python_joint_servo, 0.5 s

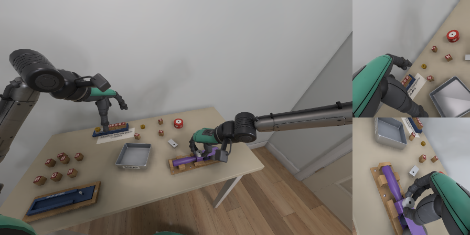R joints 126 36 -135 119 81 -20 24, 430 -28 65, -1 0 -100, 48 88 -1, 18, tips 15 31 124, 24 64 125, 6 64 125, -10 42 56, -22 42 51. L joints 29 57 3 135 57 -102 36, 430 283 223, 0 0 -100, -100 0 0, 96, tips 15 12 123, 23 -106 124, 6 -106 125, -10 -40 67, -22 -39 60. Torso joints 229. Base. Camera 151 15 488, 74 13 -65, 16 -99 -2
right.servo_j([2.193, 0.632, -2.358, 2.078, 1.421, -0.356, 0.418])
right.gripper.move(0.018)
right.move_thumb(0.015, 0.031, 0.124)
right.move_index(0.024, 0.064, 0.125)
right.move_middle(0.006, 0.064, 0.125)
right.move_ring(-0.010, 0.042, 0.056)
right.move_little(-0.022, 0.042, 0.051)
left.servo_j([0.508, 0.989, 0.057, 2.356, 0.991, -1.782, 0.621])
left.gripper.move(0.096)
left.move_thumb(0.015, 0.012, 0.123)
left.move_index(0.023, -0.106, 0.124)
left.move_middle(0.006, -0.106, 0.125)
left.move_ring(-0.010, -0.040, 0.067)
left.move_little(-0.022, -0.039, 0.060)
torso.move(0.229)
base.move(0.000, 0.000, 0.000)

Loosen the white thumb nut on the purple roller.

right.servo_j([1.789, 0.705, -1.913, 1.795, 2.089, -0.819, -0.927])
right.gripper.move(0.003)
right.move_thumb(0.013, 0.039, 0.122)
right.move_index(0.023, 0.061, 0.124)
right.move_middle(0.007, 0.058, 0.124)
right.move_ring(-0.010, 0.044, 0.055)
left.servo_j([0.501, 0.988, 0.058, 2.355, 0.988, -1.778, 0.619])
left.move_little(-0.021, -0.039, 0.060)
torso.move(0.230)
